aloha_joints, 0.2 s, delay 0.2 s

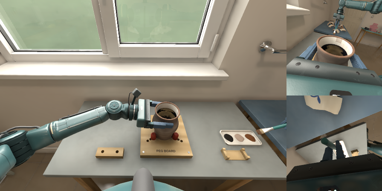R joints 90 81 -97 72 97 -84 90, 409 -581 113, 1 9 -100, -99 17 1, 11. L joints 52 29 -73 95 135 -30 101, 434 -97 150, -1 -99 -12, -100 1 0, 93. Torso joints 320. Base. Head 0 40. Camera 115 0 518, 77 0 -64, 0 -100 0
[0.916, 0.509, -1.281, 1.656, 2.358, -0.524, 1.758, 0.84, 1.570, 1.421, -1.687, 1.260, 1.702, -1.464, 1.567, 0.10, 0.320, 0.000, 0.000, 0.000, -0.001, 0.698]

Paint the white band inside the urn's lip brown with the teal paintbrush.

[0.916, 0.508, -1.281, 1.656, 2.358, -0.524, 1.758, 0.75, 1.608, 1.415, -1.785, 1.252, 1.727, -1.407, 1.555, 0.00, 0.320, 0.000, 0.000, 0.000, -0.003, 0.697]
